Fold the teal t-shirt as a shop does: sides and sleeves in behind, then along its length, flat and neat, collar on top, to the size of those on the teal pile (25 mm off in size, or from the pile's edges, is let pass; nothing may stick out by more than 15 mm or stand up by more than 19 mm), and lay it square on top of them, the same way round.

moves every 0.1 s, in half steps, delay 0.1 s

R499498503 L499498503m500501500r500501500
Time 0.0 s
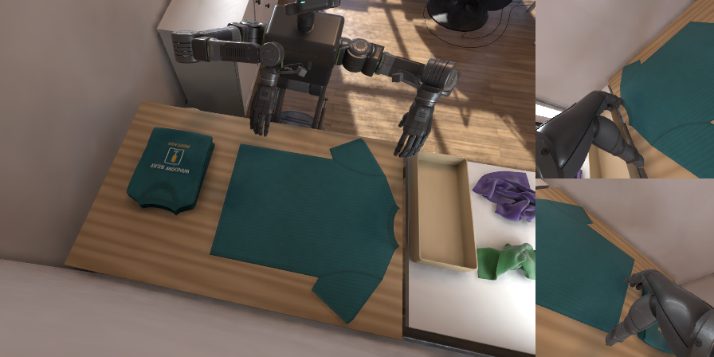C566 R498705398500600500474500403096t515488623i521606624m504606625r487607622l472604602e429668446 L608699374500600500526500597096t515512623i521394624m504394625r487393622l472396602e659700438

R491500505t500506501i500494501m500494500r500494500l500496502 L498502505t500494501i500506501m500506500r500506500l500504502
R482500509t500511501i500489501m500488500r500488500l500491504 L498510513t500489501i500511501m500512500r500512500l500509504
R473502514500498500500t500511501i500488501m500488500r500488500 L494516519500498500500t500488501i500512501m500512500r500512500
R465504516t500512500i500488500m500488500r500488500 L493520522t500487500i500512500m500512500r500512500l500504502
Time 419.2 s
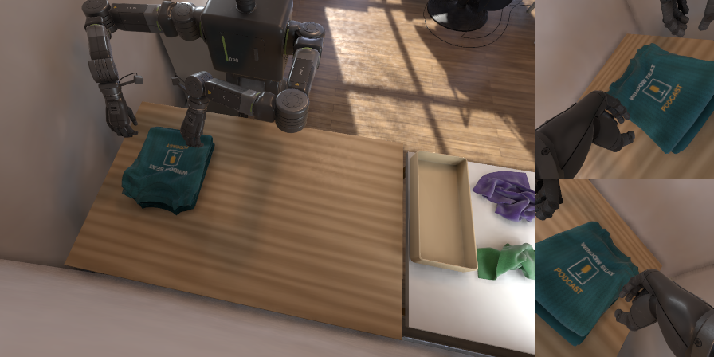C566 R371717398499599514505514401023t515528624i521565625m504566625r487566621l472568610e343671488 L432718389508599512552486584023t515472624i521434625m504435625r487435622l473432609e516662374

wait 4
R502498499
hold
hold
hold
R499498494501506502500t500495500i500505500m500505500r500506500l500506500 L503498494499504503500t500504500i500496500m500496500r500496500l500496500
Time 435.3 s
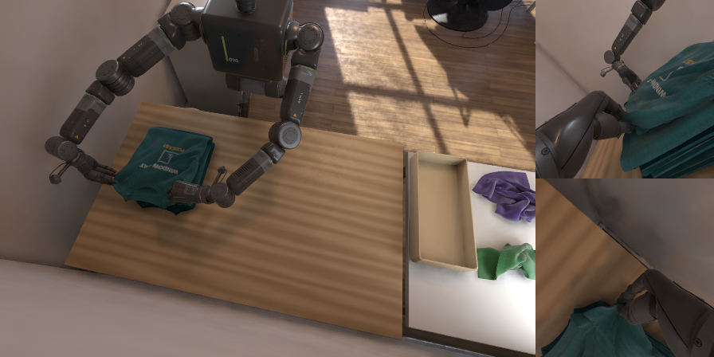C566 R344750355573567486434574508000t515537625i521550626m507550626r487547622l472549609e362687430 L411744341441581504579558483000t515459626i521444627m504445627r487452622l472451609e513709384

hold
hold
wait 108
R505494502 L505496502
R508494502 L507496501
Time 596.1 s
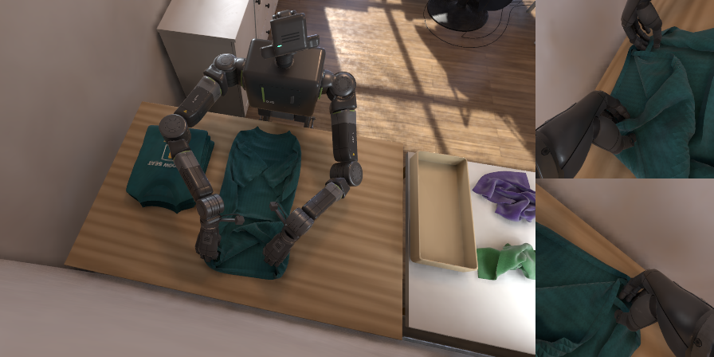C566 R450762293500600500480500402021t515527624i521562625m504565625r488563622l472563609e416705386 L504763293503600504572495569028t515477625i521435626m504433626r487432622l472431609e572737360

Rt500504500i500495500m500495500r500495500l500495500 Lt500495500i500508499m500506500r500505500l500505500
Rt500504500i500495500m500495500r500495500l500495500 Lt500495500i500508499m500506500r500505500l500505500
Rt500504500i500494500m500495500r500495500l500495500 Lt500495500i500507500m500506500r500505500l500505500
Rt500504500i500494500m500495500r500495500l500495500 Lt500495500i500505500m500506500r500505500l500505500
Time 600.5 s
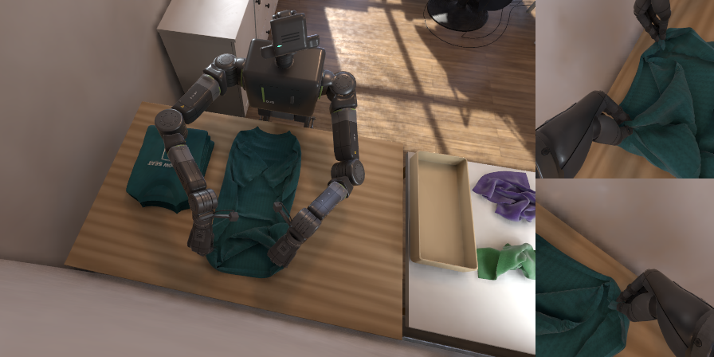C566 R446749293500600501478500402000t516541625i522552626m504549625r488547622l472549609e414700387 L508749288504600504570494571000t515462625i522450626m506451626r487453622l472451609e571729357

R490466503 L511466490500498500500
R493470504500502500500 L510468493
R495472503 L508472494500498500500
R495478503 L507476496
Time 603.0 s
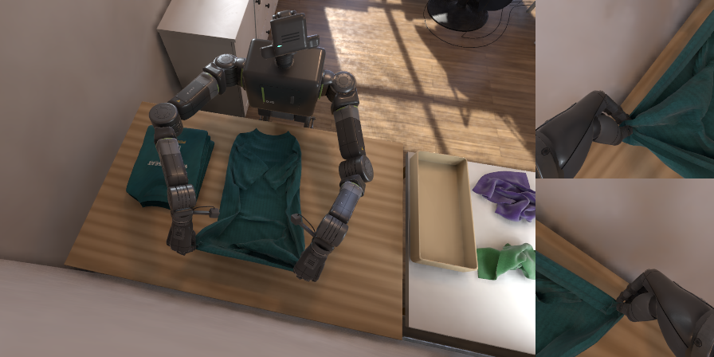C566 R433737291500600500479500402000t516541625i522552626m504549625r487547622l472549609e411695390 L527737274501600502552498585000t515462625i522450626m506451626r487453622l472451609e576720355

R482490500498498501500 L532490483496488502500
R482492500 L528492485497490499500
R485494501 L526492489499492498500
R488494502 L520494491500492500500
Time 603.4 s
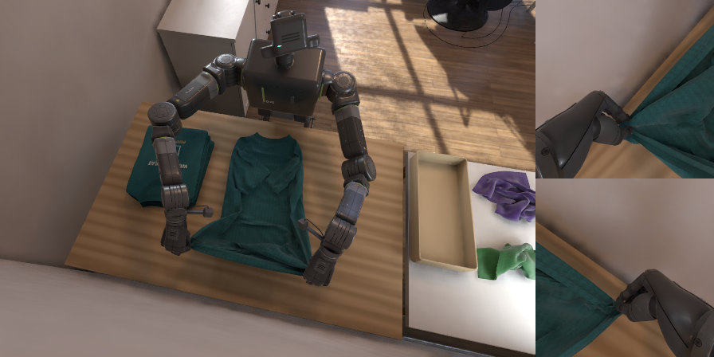C566 R429736291500600500480500402000t516541625i522552626m504549625r487547622l472549609e410695391 L534735270500600501545499589000t515462625i522450626m506451626r487453622l472451609e578718355

R492494502 L513496495
R496496502
hold
hold
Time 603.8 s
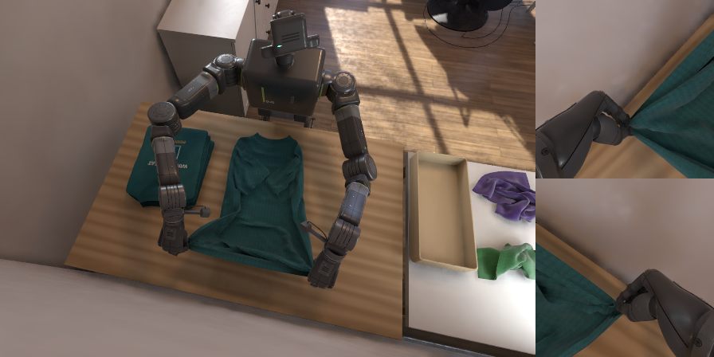C566 R428735291500600500480500402000t516541625i522552626m504549625r488547622l472549609e410695391 L535735269500600501543499590000t515462625i522450626m506451626r487453622l472451609e578717355

hold
hold
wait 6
R500508500 L500508500
R499518498 L501518497
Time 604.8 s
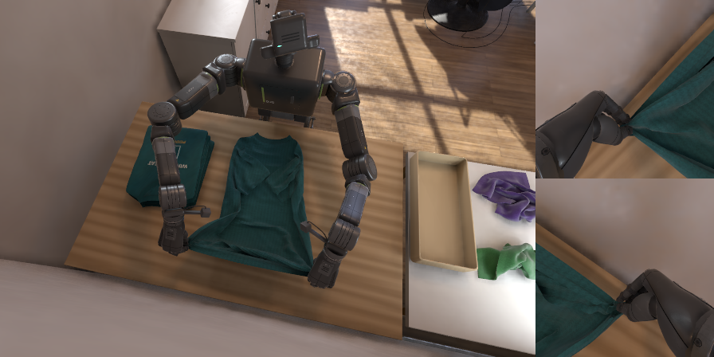C566 R428736291500600500480500402000t516541625i522552626m504549625r488547622l472549609e410695391 L535735269500600501543499590000t515462625i522450626m506451626r487453622l472451609e578717355

R500528496 L502528495
R501532493 L502530495
R502536495 L502536495
R500538496 L502540495e501512502
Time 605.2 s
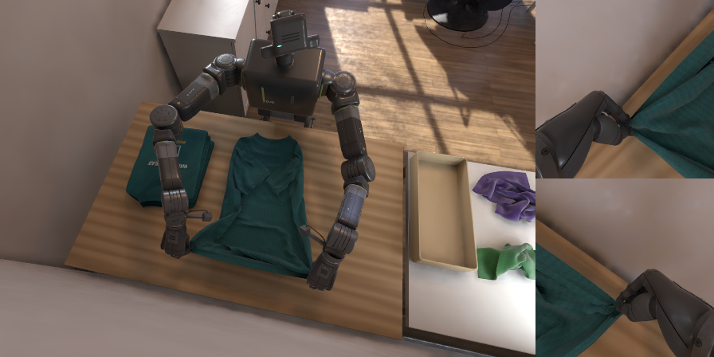C566 R428742289500600500480500402000t516541625i522552626m504549625r487547622l472549609e411698390 L535742268500600501543499590000t515462625i522450626m506451626r487453622l472451609e577720355

R500542496 L502542495
R500544496500500500500 L503542496
R499542498 L501542497
R497542499 L502542499
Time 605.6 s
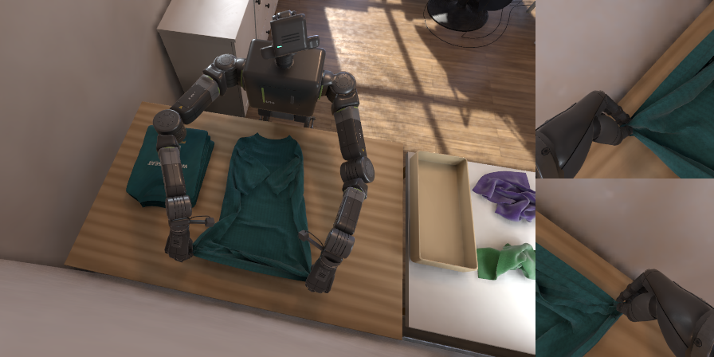C566 R428752288500600500480500402000t516541625i522552626m504549625r487547622l472549609e412702389 L535752266500600501543499590000t515462625i522450626m506451626r487453622l472451609e578723356

R498538501 L500538500
R500536500 L500534500
R500528500 L501528502
R499522503 L501522502
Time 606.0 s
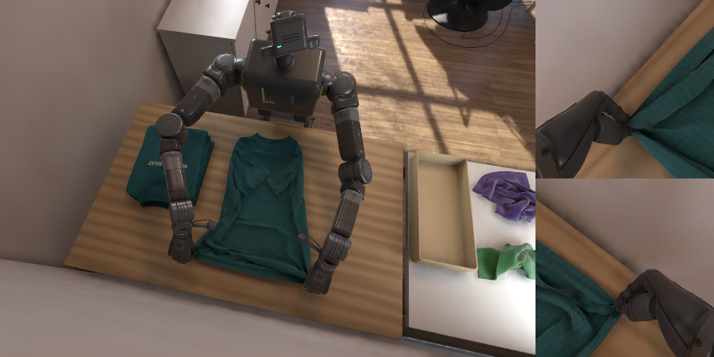C566 R428761287500600500480500402000t516541625i522552626m504549625r488547622l472549609e412707388 L535760265500600501543499590000t515462625i522450626m506451626r487453622l472451609e577727357

R500510504 L501512502
hold
hold
hold
Rt504536480i496477489 Lt505464481m499510494r500500499
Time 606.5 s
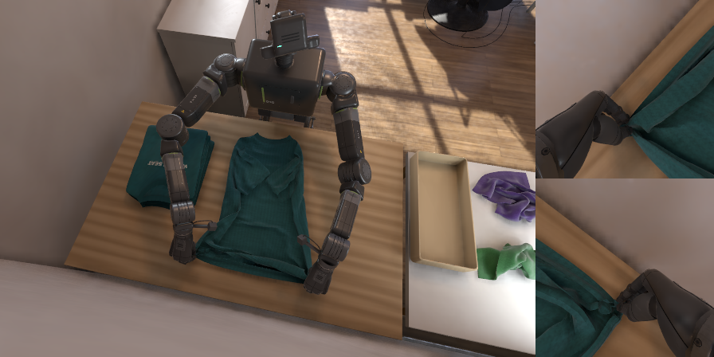C566 R428763287500600500480500402000t516541625i522552626m504549625r488547622l472549609e413708388 L535763265500600501543499590000t515462625i522450626m506451626r487453622l472451609e577729357

R501500502t502524488i497487494m501497497r499506501l499506501 Lt503475488i498512494m498503496r500494500l499495501
Rt500500497i499505499m500512500r500513501l498516501 Lt501498497i499494500m498488500r499485501l498485501
Rt499482500i499517500m500517500r500522500l500523500 Lt500515500i500482500m499477501r499477500l500479500
Rt500478501i500519499m500521500l501517500 Lt500519501i499481500m499481500r500482500
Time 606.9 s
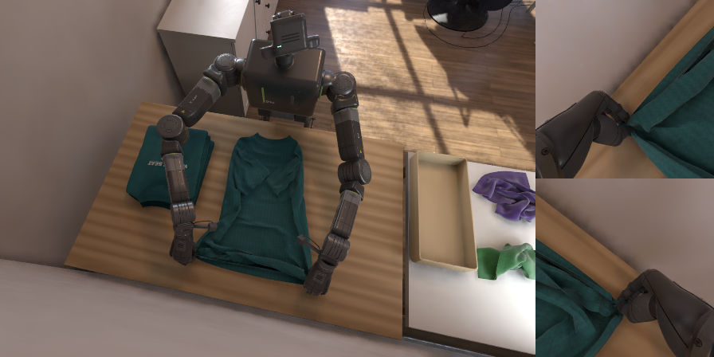C566 R428763287500600500480500402000t515542623i521556626m504556625r487556623l470559610e413708388 L535763265500600501543499590000t515460623i522446626m504444625r487443623l470441610e577729357

Ri500516499l501509499 Lt500518501i499482499m499486499r501489499
Rt500492500i500506499m500507500r500505499l501505499 Lt500507500i499493499m499496499l501494499
Rt500499500i500501500m500501500l501503499 Li500498500
Rr500502500 Lm500501500
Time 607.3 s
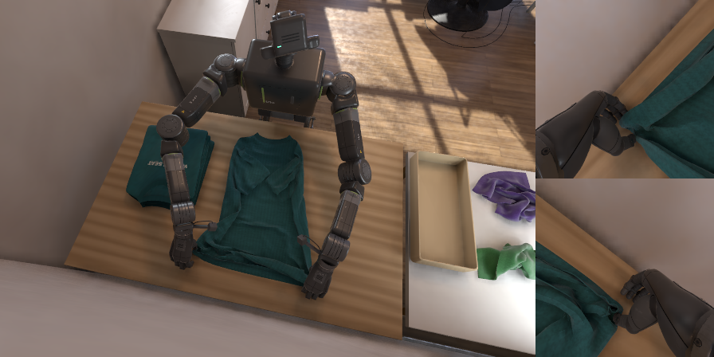C566 R428763287500600500480500402037t515521624i521573625m504573625r487571622l472573609e413708388 L535763265500600501543499590037t515479624i521427625m504427625r487428622l472427609e577729357

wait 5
R499496503
hold
hold
hold
R500486504 L502484504
R498472505 L503470505
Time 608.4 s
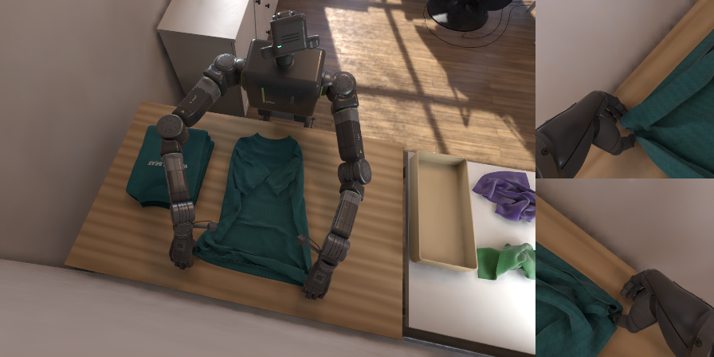C566 R428762287500600500480500402035t515522624i521572625m504572625r487572622l472574609e412708388 L535762265500600501543499590036t515478624i521428626m504428625r487428622l472425609e577728357

R498462505 L504460507
R499460507 L504458507
R501458511502498499500 L502454508
R501454511504498498500 L501454511502500499500
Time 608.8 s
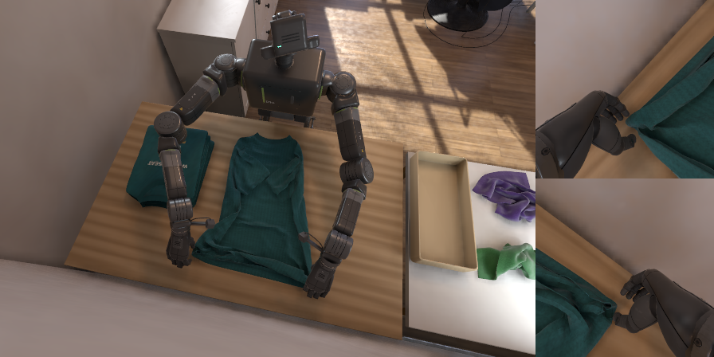C566 R427755288500600500480500402035t515522624i521572625m504572625r487572622l472574609e411705389 L536754266500600500543500590036t515479624i521428626m504428625r487428622l472425609e578726357

R500450513506496499500 L501452515505498497500
R504450516507494501500 L498448517507498496500
R506448520507494501500 L495448521509500495500
R507448521508494498500 L493448526509498495500
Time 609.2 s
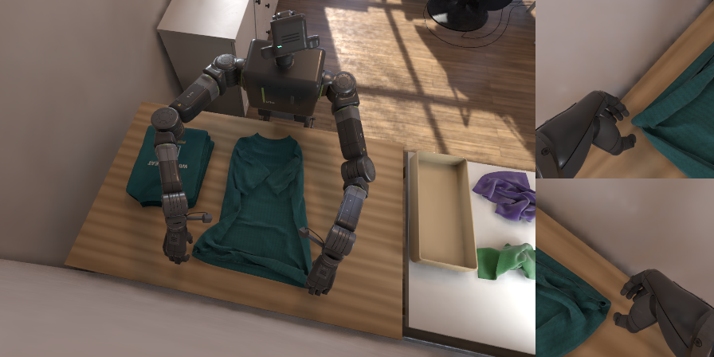C566 R428745291500600504483504401035t515522624i521572625m504572625r487572622l472574609e411700389 L536744269502600504542495591036t515479624i521428626m504428625r487428622l472425609e578721355

R509448525510494497500 L491448530508498498500
R510448528509494500500 L490448532508498498500
R512450532509494500500 L489450535507498496500
R512452532508494498500 L486454537507500496500
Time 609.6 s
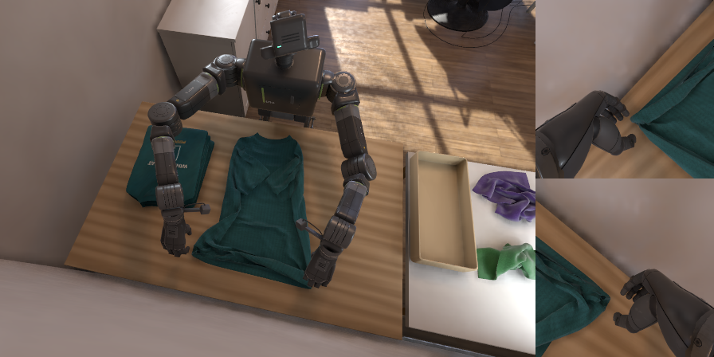C566 R430733297501599512488512401035t515522624i521572625m504572625r487572622l472574609e410693391 L534733276505599511540488591036t515479624i521428626m504428625r487428622l472425609e577715354

R512458532508496498500 L484458538507500496500
R513460534509496500500 L484462538507498496500
R513464534507496501500 L484466538507500496500
R514466531506496499500 L486468537506500499500e496482497
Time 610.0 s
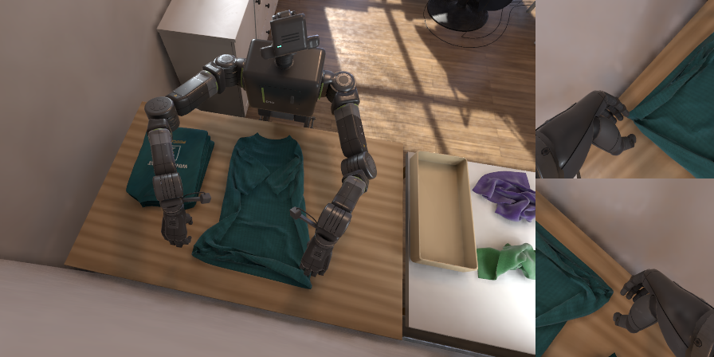C566 R432726303501599517491517402035t515522624i521572625m504572625r487572622l472574609e409690392 L531725283507599515539483590036t515479624i521428626m504428625r487428622l472425609e576712354

R512474527506496499500 L486472533506500499500
R512478523 L489478526
R507486514502498499500 L493488517502500499500
hold
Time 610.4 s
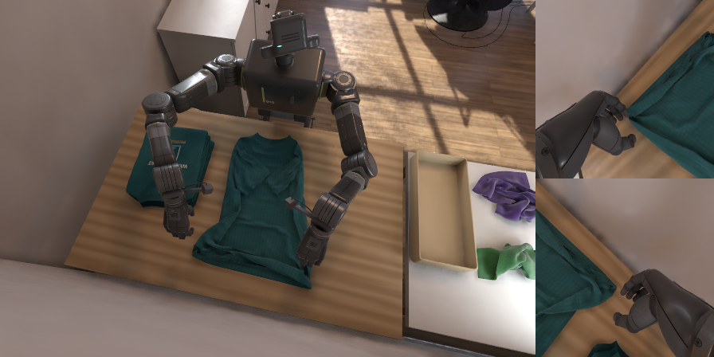C566 R435721308501598520494520402035t515522624i521572625m504572625r487572622l472574609e408687394 L528720289508598519539480590036t515479624i521428626m504428625r487428622l472425609e575710354

hold
hold
R499508498498504501500 L504506495
R498516492496508502500 L509518486496498502500
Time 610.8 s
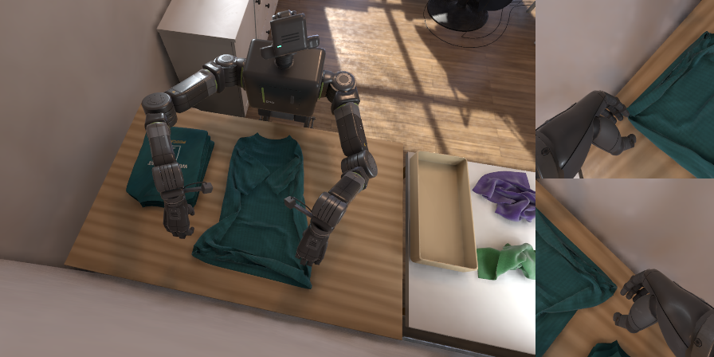C566 R435721308501598520494520402035t515522624i521572625m504572625r487572622l472574609e408687394 L528720290508598519539479590036t515479624i521428626m504428625r487428622l472425609e575710354

R496524488496510500500 L511528478495498503500
R497528486494512501500 L512530476493500504500
R495532482492514502500 L513534473490500503500
R495534482492514502500 L515538469490498503500
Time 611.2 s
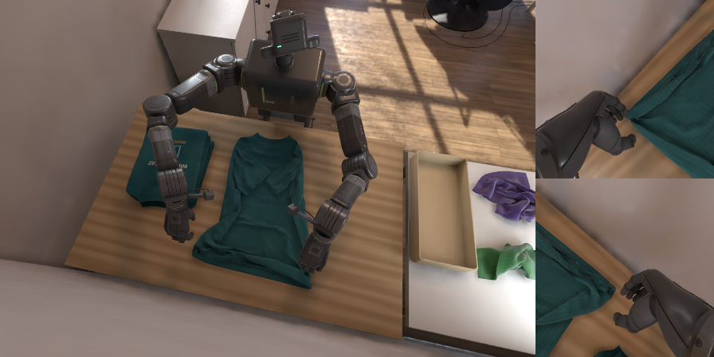C566 R434727305502599516486516402035t515522624i521572625m504572625r487572622l472574609e408689394 L530727284506599515539484591036t515479624i521428626m504428625r487428622l472425609e576713354

R494536480492516502500 L517540468490498503500
R494538480490516503500 L516542467491498505500
R493540479490516503500 L516544467491498505500
R493540479492516502500e512512489 L515542465488498504500
